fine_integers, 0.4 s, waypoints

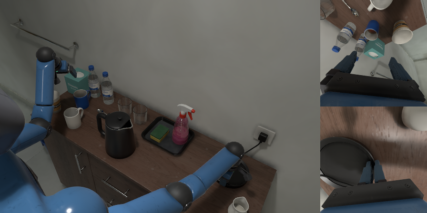R 697 -381 28, 1 -1 -100, -100 -1 -1, 11. L 634 528 275, 48 27 -84, -57 82 -6, 94. Camera -27 -468 1059, 63 39 -67, 55 -83 4
69655,-38096,2811,-22265,22114,-166,1130,63354,52785,27526,-7883,24457,1525,9400

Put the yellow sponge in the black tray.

69700,-38084,2870,-22204,22236,16,2831,63465,52731,27497,-7878,24465,1534,9400
